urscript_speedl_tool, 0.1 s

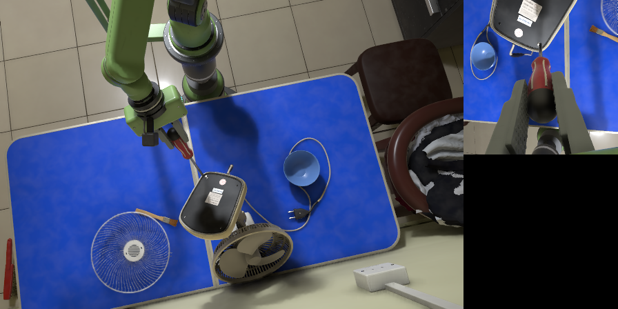R -116 796 178, 29 89 -36, -91 13 -40, 24. Camera 1193, 0 98 19, 100 0 0

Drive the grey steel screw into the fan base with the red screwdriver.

speedl(in_tool([-0.007, 0.003, -0.001, -0.05, 0.03, -2.07]), a=5)
rq_move(255)
